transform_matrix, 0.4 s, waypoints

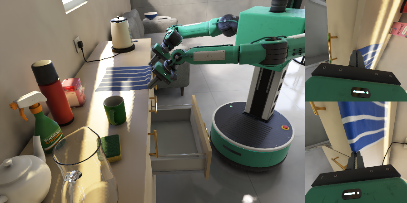R 534 -499 811, 50 -50 -71, 50 -50 71, 6. L 732 -300 813, 50 -51 -70, 50 -49 72, 2. Camera 1320 363 1318, -55 -62 -56, -71 70 -7
right matrix: 0.703 0.505 0.501 0.534 0.712 -0.497 -0.497 -0.499 -0.002 0.706 -0.708 0.811; gripper: 0.006
left matrix: 0.709 0.498 0.500 0.732 0.706 -0.491 -0.511 -0.300 -0.009 0.715 -0.699 0.813; gripper: 0.002

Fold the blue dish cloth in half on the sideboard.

right matrix: 0.703 0.503 0.502 0.532 0.711 -0.496 -0.498 -0.497 -0.002 0.707 -0.707 0.823; gripper: 0.000
left matrix: 0.709 0.499 0.499 0.729 0.705 -0.492 -0.510 -0.297 -0.009 0.714 -0.700 0.823; gripper: 0.000
